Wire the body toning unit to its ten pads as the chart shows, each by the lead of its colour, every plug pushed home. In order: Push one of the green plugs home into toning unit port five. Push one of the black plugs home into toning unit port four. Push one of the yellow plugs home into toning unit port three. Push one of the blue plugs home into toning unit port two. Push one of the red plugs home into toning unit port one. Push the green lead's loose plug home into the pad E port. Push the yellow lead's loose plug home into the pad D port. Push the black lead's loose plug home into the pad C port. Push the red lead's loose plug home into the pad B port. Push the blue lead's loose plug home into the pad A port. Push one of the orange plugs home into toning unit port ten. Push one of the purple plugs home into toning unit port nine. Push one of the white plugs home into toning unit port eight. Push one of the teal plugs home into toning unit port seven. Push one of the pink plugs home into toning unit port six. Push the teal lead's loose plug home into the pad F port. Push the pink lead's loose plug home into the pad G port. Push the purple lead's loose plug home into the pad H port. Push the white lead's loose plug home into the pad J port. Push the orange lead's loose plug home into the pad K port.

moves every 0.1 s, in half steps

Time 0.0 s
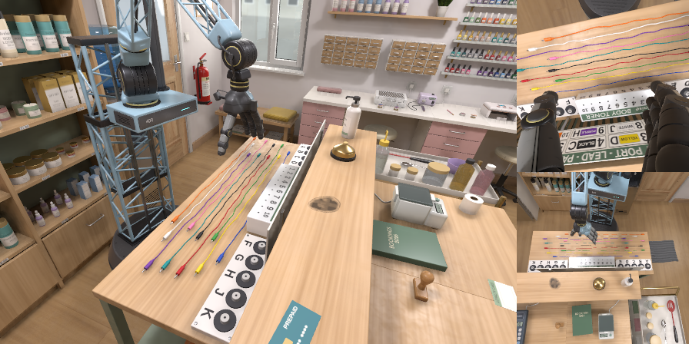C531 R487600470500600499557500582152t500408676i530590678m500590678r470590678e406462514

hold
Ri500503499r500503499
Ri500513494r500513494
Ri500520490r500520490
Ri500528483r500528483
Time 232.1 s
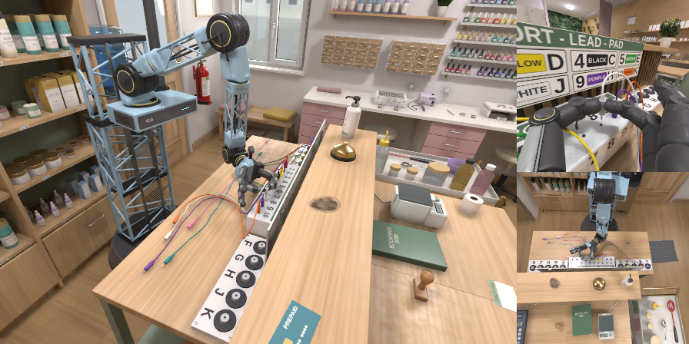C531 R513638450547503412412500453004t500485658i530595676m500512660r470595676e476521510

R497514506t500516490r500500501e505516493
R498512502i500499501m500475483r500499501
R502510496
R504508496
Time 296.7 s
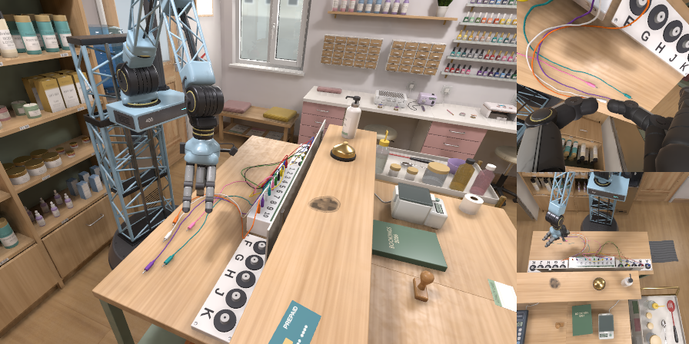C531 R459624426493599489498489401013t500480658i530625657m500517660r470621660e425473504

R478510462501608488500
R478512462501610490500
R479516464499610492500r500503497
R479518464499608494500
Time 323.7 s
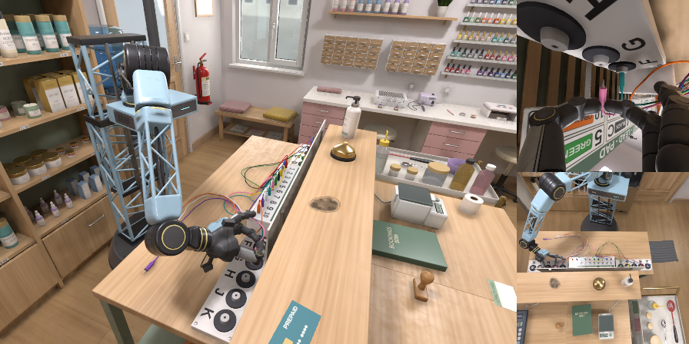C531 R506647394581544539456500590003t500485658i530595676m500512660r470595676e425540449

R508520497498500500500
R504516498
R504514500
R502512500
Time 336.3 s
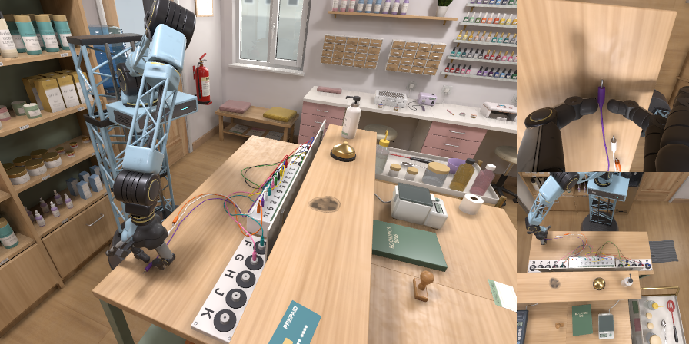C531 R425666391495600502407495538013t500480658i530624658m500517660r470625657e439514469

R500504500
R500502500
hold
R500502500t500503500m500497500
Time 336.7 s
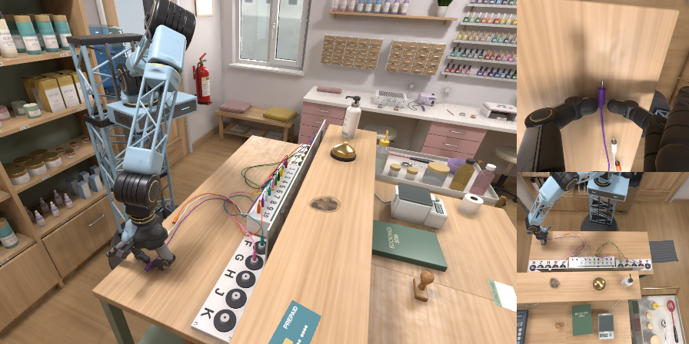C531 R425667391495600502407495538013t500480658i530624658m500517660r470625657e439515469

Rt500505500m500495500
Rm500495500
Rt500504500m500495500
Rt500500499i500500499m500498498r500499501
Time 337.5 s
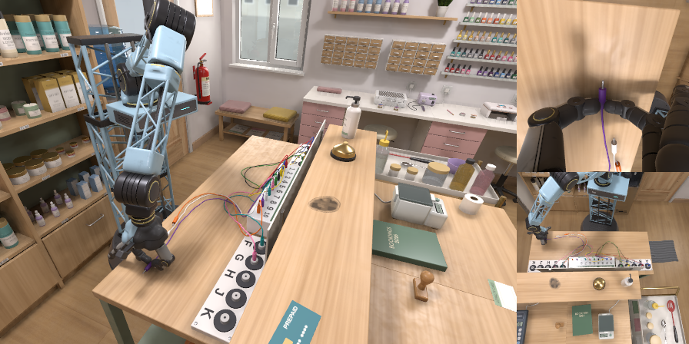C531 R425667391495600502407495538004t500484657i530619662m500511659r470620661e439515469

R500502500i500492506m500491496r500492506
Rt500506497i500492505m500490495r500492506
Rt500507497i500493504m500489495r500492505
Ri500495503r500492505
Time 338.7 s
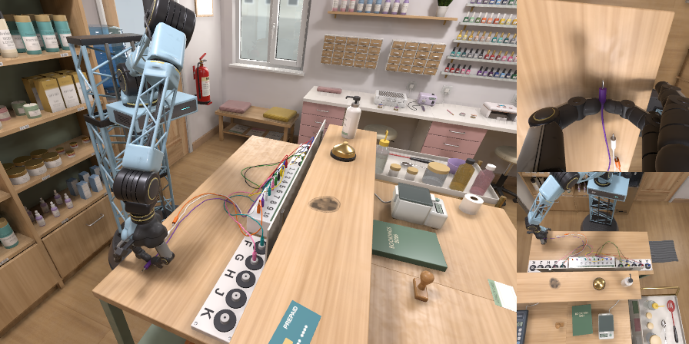C531 R426663392495600502407495537003t500485657i530597675m500512660r470596676e439513471

R517408514513508493500
R534400517521514488500
R557412511528518481500
R577436503534520477500
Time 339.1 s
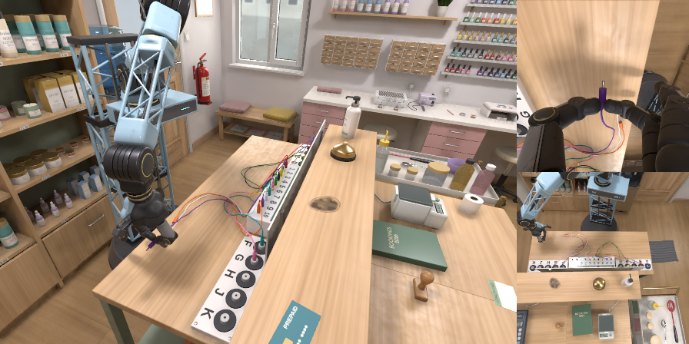C531 R433644395504599514411497545003t500485657i530596676m500512660r470594676e435504474

R588460496538520472500
R594476493537520470500
R598484491537520470500
R599486489537520468500
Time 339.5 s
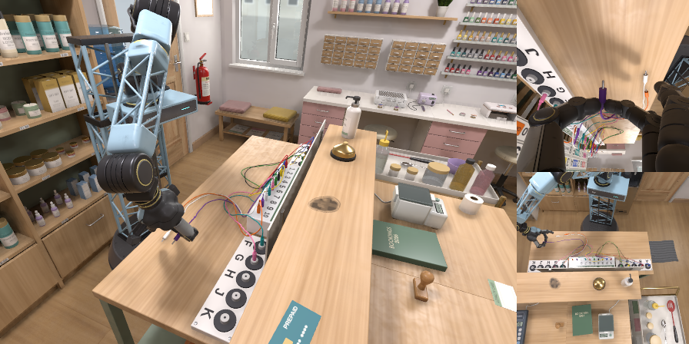C531 R452637394525590536418500557003t500485657i530596676m500512660r470594676e430512465

R599490489535522469500
R597492487535524469500
R597494485533522469500
R595498481531522469500
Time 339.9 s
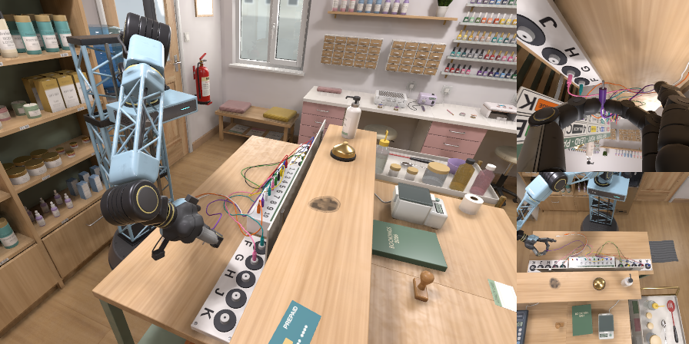C531 R473635392548572550428500569003t500485657i530596676m500512660r470594676e425526455

R588504476527522471500
R579510468524524474500
R571520463518522476500
R561530462512520481500
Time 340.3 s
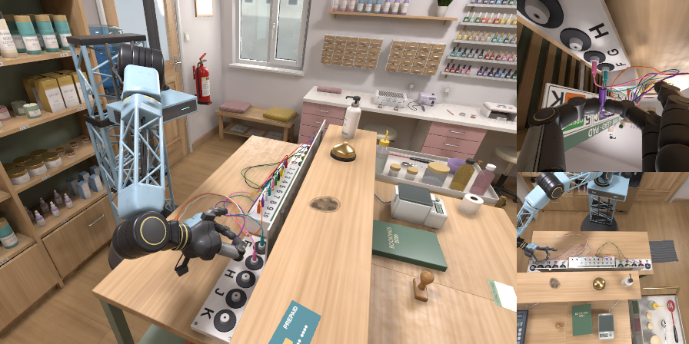C531 R491636386566554552438499579003t500485657i530596676m500512660r470594676e421542447

R547536469509514485500
R530536481505510491500
R517534488
R509526493
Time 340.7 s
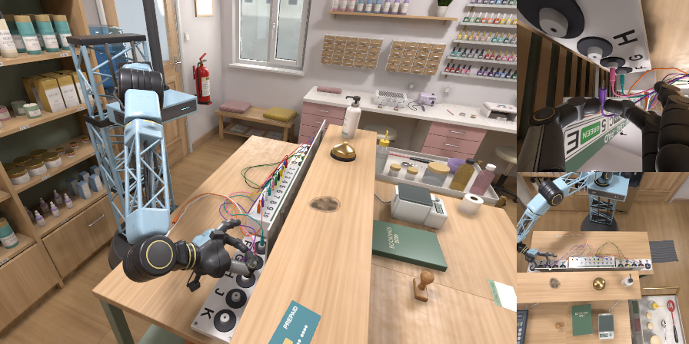C531 R498643381572548550443499582003t500485657i530596676m500512660r470594676e420555444

R506518497500502498500
R502508498
R500502500
hold
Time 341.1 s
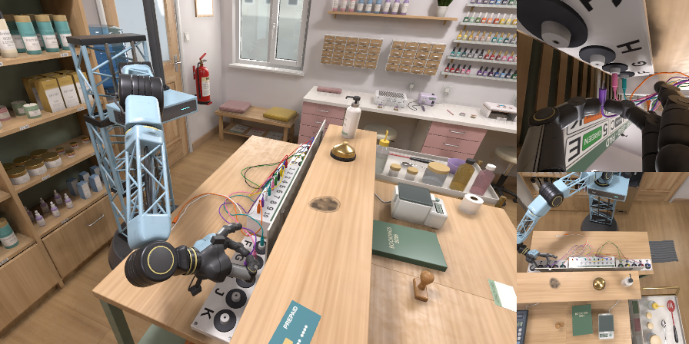C531 R499646381573547550444499583003t500485657i530596676m500512660r470594676e420558443

hold
hold
R506508499
R510516497
R512520495498500498500
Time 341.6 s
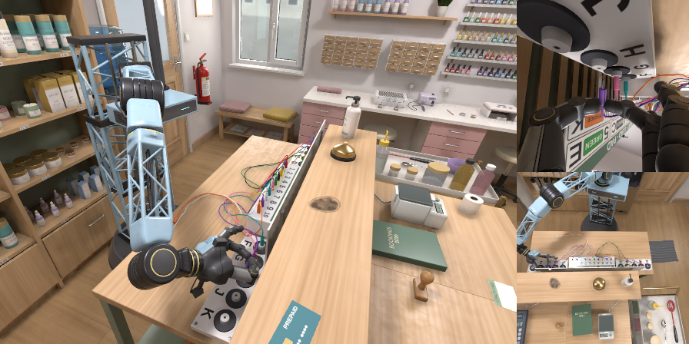C531 R500648380573547550444499583003t500485657i530596676m500512660r470594676e420560443

R512516495498502498500
R508514497
R504514500
R500512500
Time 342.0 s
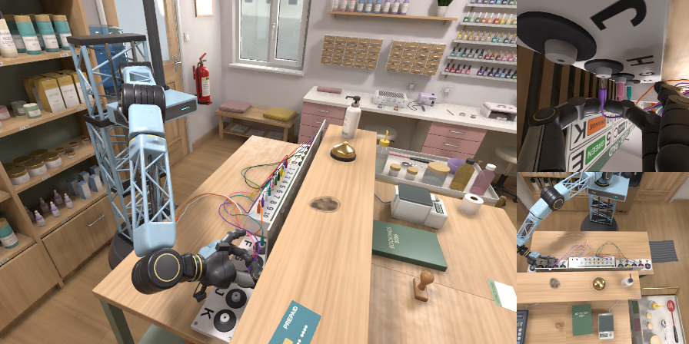C531 R502651380574547549445500583003t500485657i530596676m500512660r470594676e421564443

R498508498
R498506498
R498504498
R496504498
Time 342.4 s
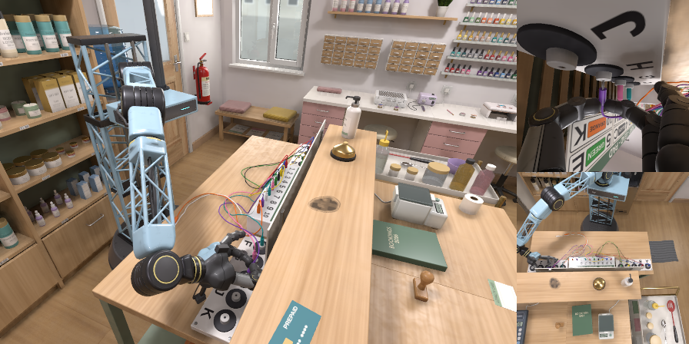C531 R501652379574547549445501583003t500485657i530596676m500512660r470594676e420565443

R496504498
R494506497
R494506497
hold
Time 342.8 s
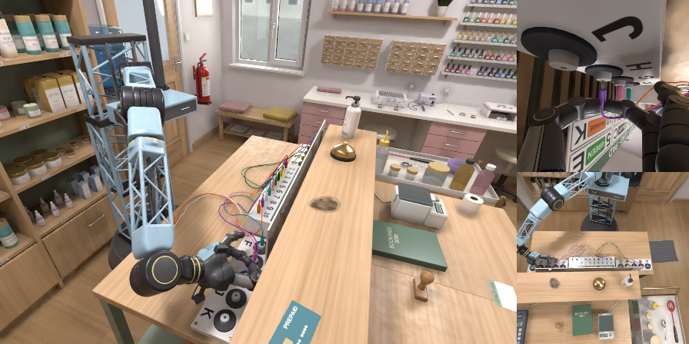C531 R501652379574547549445501583003t500485657i530596676m500512660r470594676e420565443

R496506498
hold
hold
hold
R498504498
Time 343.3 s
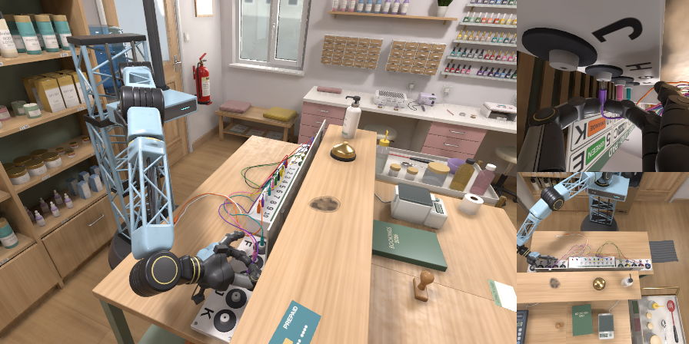C531 R501652379574547549445501583003t500485657i530596676m500512660r470594676e420566443

R498500498
hold
R498498500
R500502500
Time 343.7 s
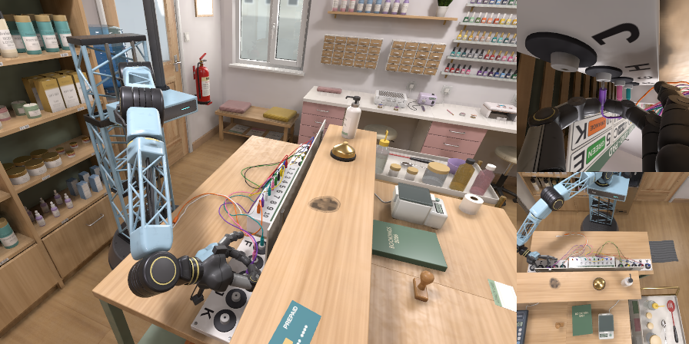C531 R500652379574547549445500583003t500485657i530596676m500512660r470594676e419566442

R500506500
hold
hold
hold
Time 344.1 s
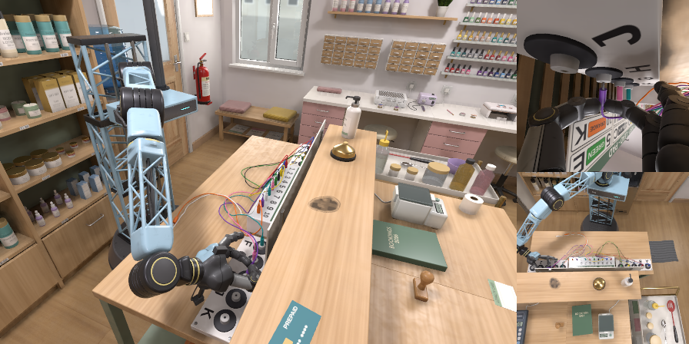C531 R500652379574547549445501583003t500485657i530596676m500512660r470594676e420566442

hold
hold
hold
hold
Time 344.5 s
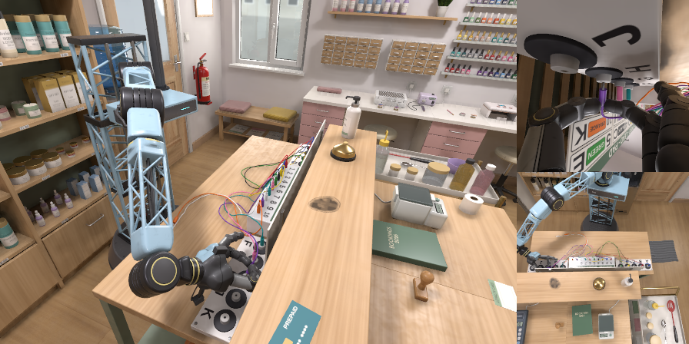C531 R500652379574547549445501583003t500485657i530596676m500512660r470594676e420566442

R496502498
R491502495502500498500
R487502491
R485504491
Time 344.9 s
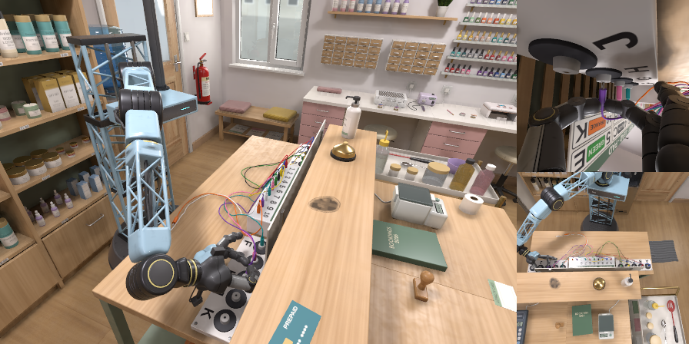C531 R499652378574546549445500583004t500485658i530596676m500512660r470594676e419567442

R485504491502500498500
R487506491
R487508491
R489508493
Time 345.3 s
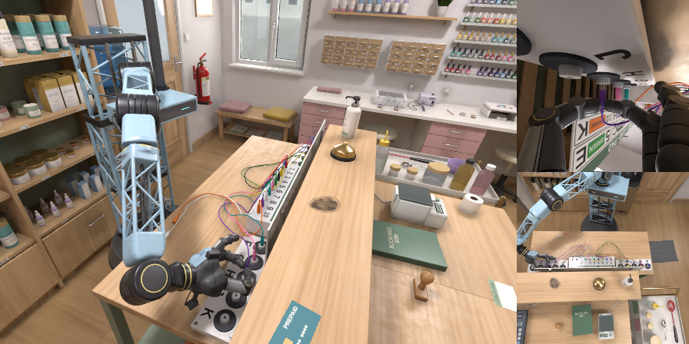C531 R497653376575545550444500583004t500485658i530596676m500512660r470594676e417570441

R494508497502500498500
R498508498t500508496i500499500m500487493
R500508500500500500500
R500504500
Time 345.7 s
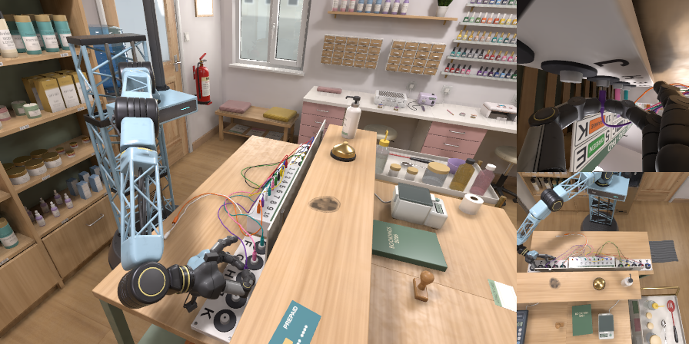C531 R496654376575544550444500583004t500485658i530594676m500512660r470594676e416572441

hold
hold
hold
hold
hold
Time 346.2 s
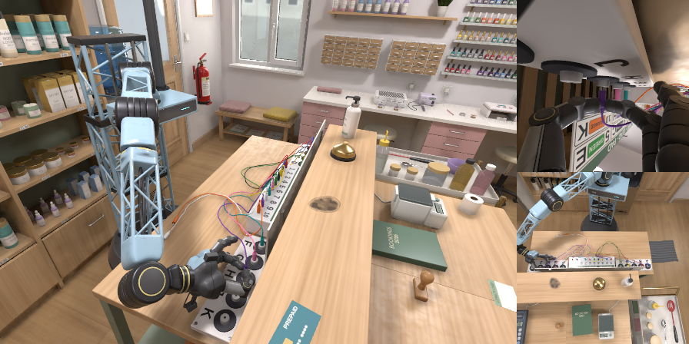C531 R496654376575544550444501583004t500485658i530594676m500512660r470594676e416572441

R500506500t500512493i500502500m500481489r500502499
R500508500t500514491i500501500m500478486
R500510500r500501500
Ri500499500m500477485
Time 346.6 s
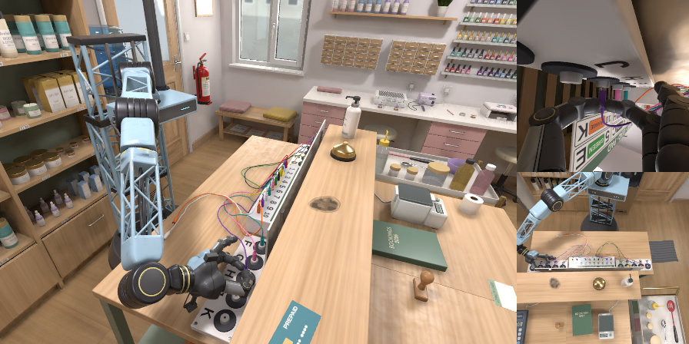C531 R496654376575544550444501583004t500485658i530595676m500512660r470596676e416573441

R500510500
Rm500478486
R500506500t500510494i500508496m500484490r500507496
R502502500t500502497i500517491m500496496r500517491
R504500502t500496500i500522487m500505500r500522486
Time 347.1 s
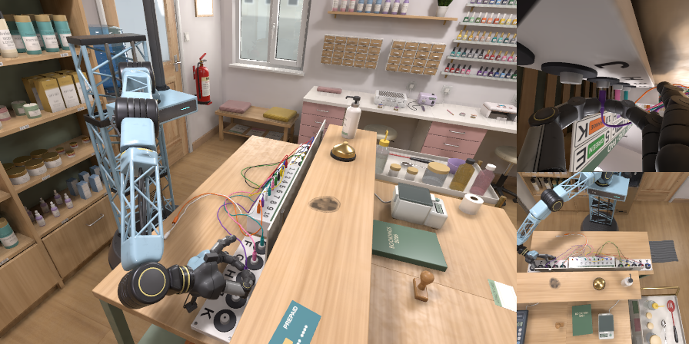C531 R496654376575544550444501583004t500485658i530603672m500512660r470603672e416573441

R507496505t500495500i500516489m500506500r500519486
R509492509t500494501i500514489m500507501r500514489e513482505
R511488511t500497500m500504500e515480505
R509492507m500501500e509484505
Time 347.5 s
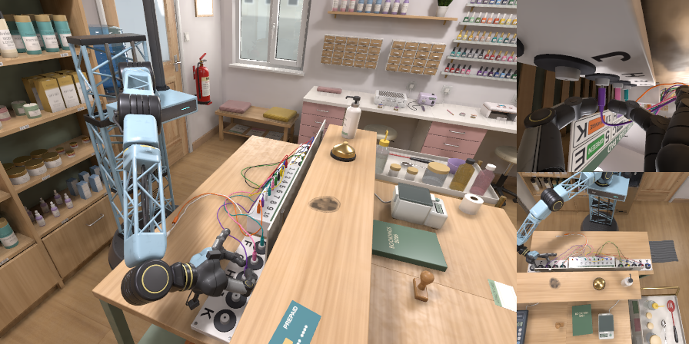C531 R497653377575544550444500583015t500480658i530621660m500518660r470623659e418570441

R504496504e502492502
Re504496504
hold
hold
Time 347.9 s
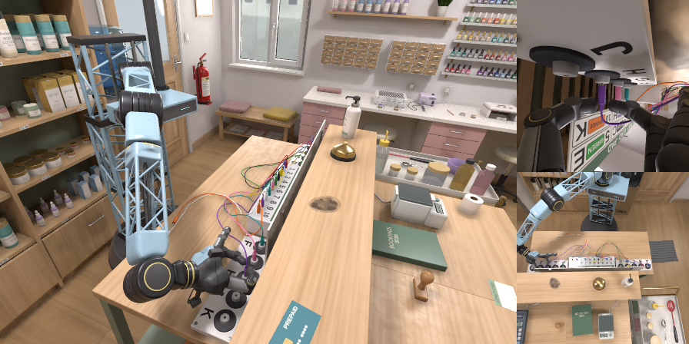C531 R498652378575544550444501583016t500479657i530624657m500519660r470625657e419569442

Rt500502500m500499500
Rt500505500m500495500
hold
Rt500504500m500495500
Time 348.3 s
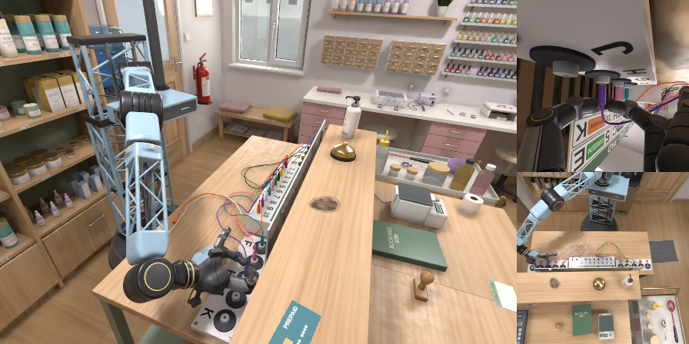C531 R498652378575544550444501583011t500482658i530624657m500516660r470625657e419569442

Rt500498500m500495500
Rm500495500
Rt500502499m500497498r500499501
Rt500509496i500495505m500490494r500495505
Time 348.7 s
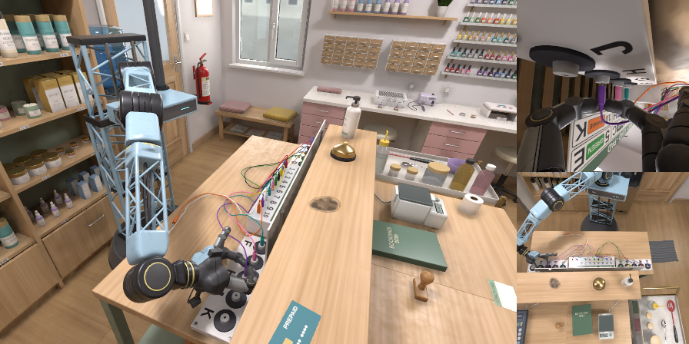C531 R498652378575544550444501583007t500481658i530624657m500511660r470625657e419569442

Rt500514493i500493506m500484489r500493506
Rt500514492i500493506m500482488r500492506
Rt500513493i500490508m500481488r500491507
R498506500i500494504r500494504
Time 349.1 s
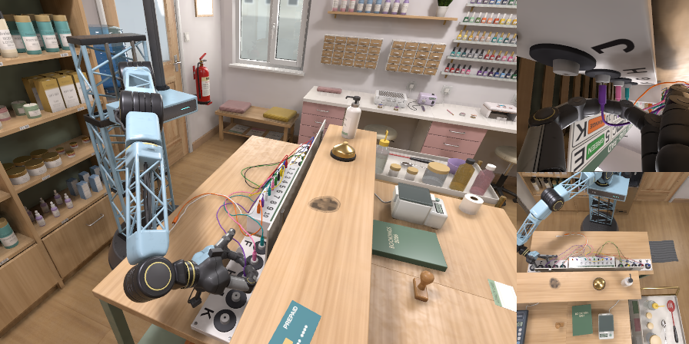C531 R498652378575544550444501583000t500486656i530615665m500509658r470614666e419569442

R498512500t500512494i500495503m500481489r500497502
R498516502i500497502
R498520502i500494504r500502499
R498524502
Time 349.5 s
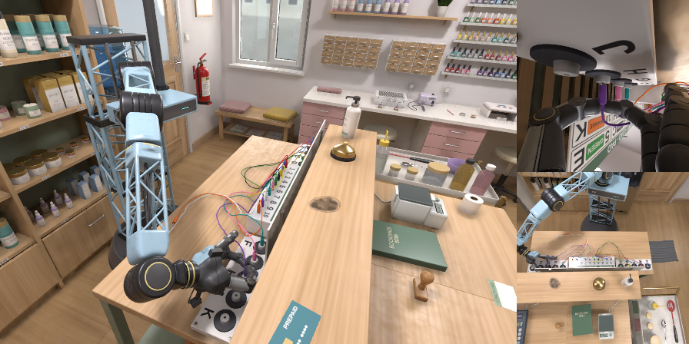C531 R499652378575544550444501583000t500486656i530609669m500509658r470606672e419570442

R498526502i500497502
R498524502
hold
R496522500
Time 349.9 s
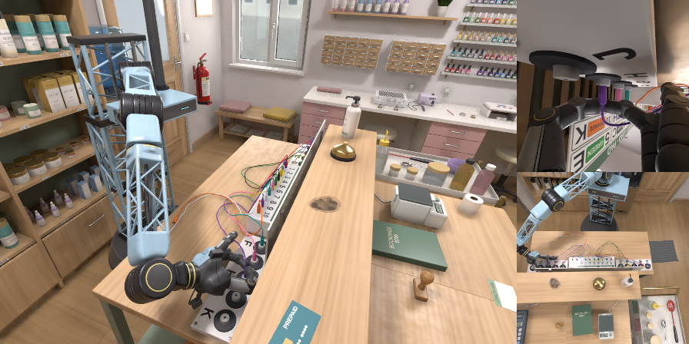C531 R499654378575544550444501583000t500486656i530605672m500509658r470608670e419571442

hold
hold
hold
R496512502
R496504502t500508496i500505496m500487493r500504497
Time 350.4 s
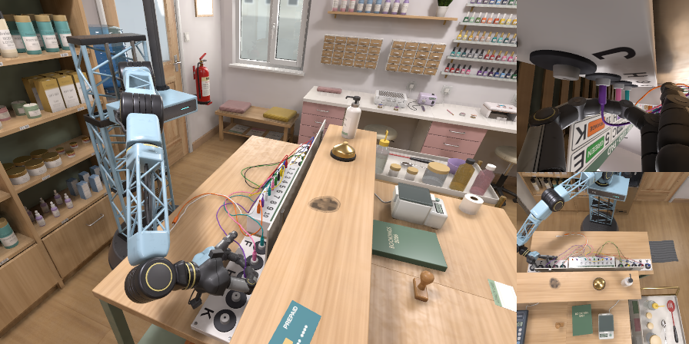C531 R499653378575545549444501583000t500486656i530605672m500509658r470608670e419570442

R498502502t500499500i500509493m500500499r500507495
Rt500494502i500517487m500509502r500514489
Rt500494502i500515489m500510502r500512490
Rt500494501i500511491m500510502r500509492
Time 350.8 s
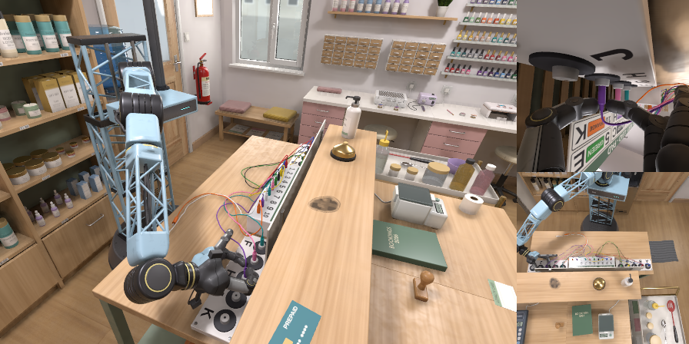C531 R498654378575544550444501583010t500482658i530620661m500515659r470619662e419570442

Rt500495501m500504501r500505496
Rt500498500r500505496
Rm500499500r500504496
Rt500501500
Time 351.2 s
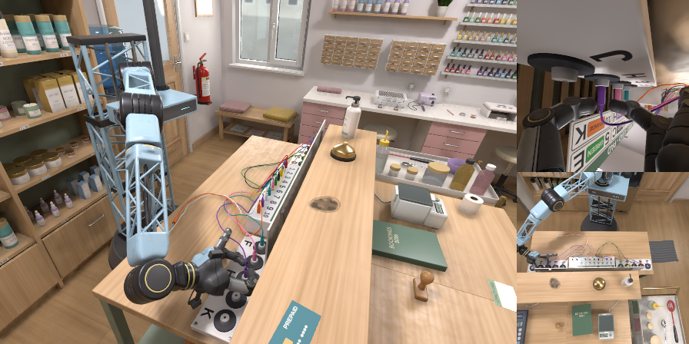C531 R498654378575544550444500583018t500478658i530625657m500519660r470623659e418570442

Rr500503498
Rr500505496
Rr500503497
hold
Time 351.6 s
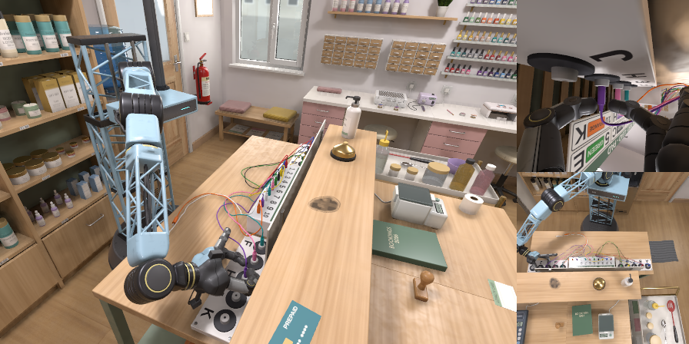C531 R498654378575544550444500583017t500479658i530625657m500519660r470625656e418570442

hold
R491496495r500503498
R483488490
R470480485498498502500r500502498
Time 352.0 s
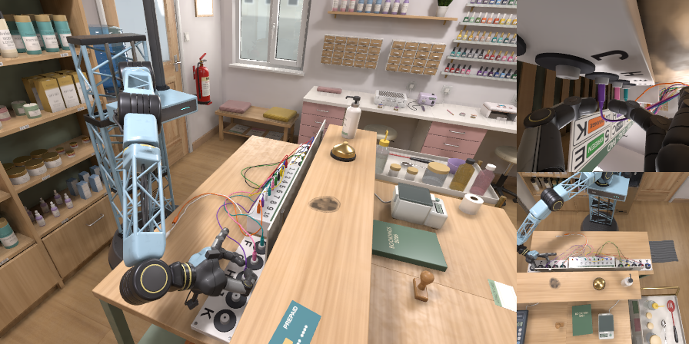C531 R497653377575544550444500583017t500479658i530625657m500519660r470624657e417570441

R458470486496494504500
R436450498487480515500
R417434514476464526500
R422432527468452527500
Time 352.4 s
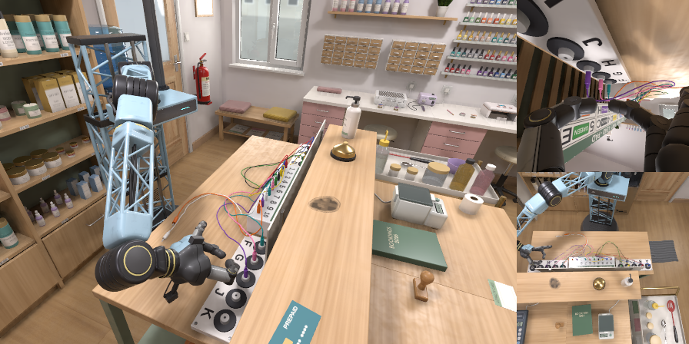C531 R481642377560559555431502572016t500479658i530625657m500519660r470625657e417559442

R435450532466444523500t500502500m500499500
R449468531465438517500t500502499i500499501m500497498r500499501
R457476530467436513500t500501500i500500501m500499500r500499500
R465484531467434509500r500499500
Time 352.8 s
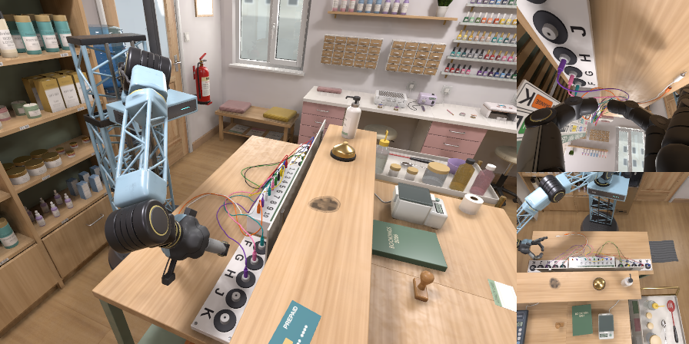C531 R470636383529577557407508536014t500480658i530625656m500517660r470623658e425543448

R469490531468434505500r500501499
R471494531470434503500
R471494529470434503500i500501499r500501500
R473496529470434501500
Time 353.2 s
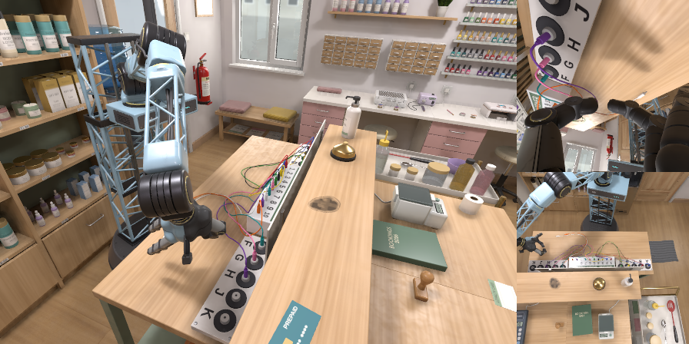C531 R464635388507587548401511495014t500480658i530623658m500517660r470626656e434529458

R475498529470434501500
R475500529474434498500e536428567
R477500528476432498500e528430566
R477500528478432496500
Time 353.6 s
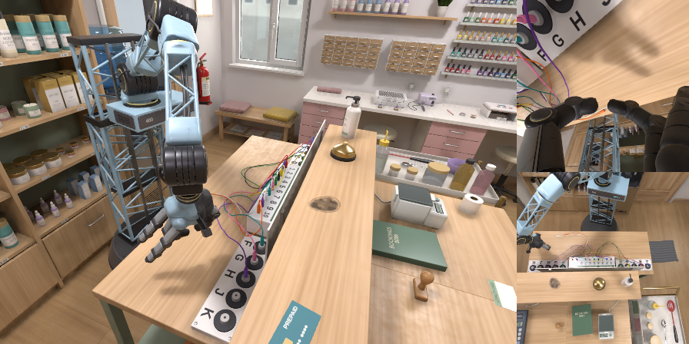C531 R458636394491595530415508448014t500480658i530623658m500517660r470625657e440514471

R476500526480432496500
R476500526482432496500
R480502526485432493500
R480504526487432493500
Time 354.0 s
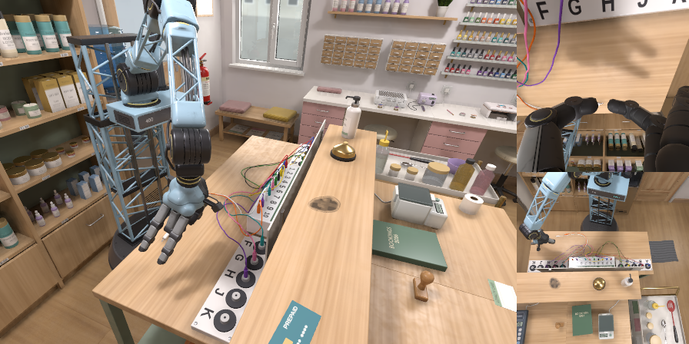C531 R452636399485598509455502411014t500480658i530623658m500517660r470625657e438500480

R478504524489432493500
R480504524493430495500
R480504522495430494500
R480508520497432494500
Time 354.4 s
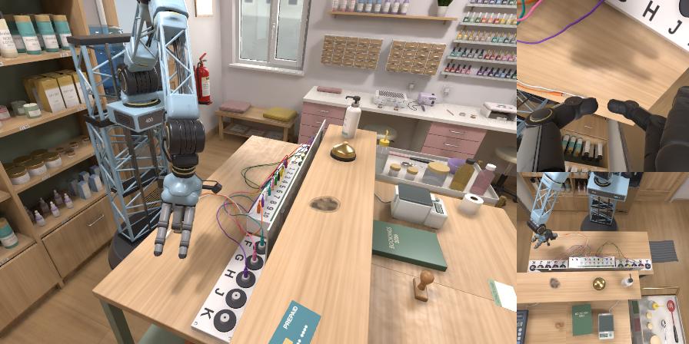C531 R448637403488599499499498400014t500480658i530623658m500517660r470625657e431490484

R482508520499432494500
R480508520501432494500
R478512522501432494500
R474516525501432494500
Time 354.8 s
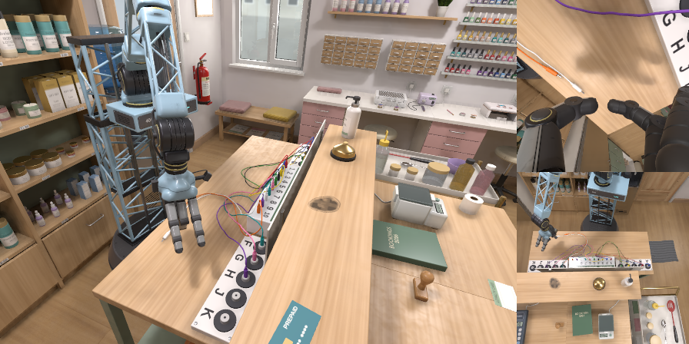C531 R444639407494600494547497412014t500480658i530623658m500517660r470625657e421485483

R470522527503432494500
R464528527503432494500
R461536530505434491500
R457544534505440493500
